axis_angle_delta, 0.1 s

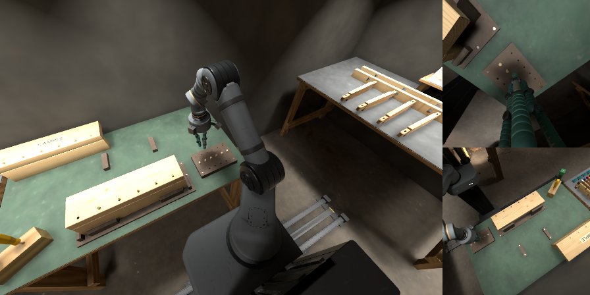R 573 -67 148, -1 0 -100, 100 0 -1, 20. Base. Camera 6 132 866, 55 -30 -78, -48 -88 0

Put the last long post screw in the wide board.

position: 1.0 -5.0 -1.3; rotation: -0.73 -0.67 -0.08 0.4
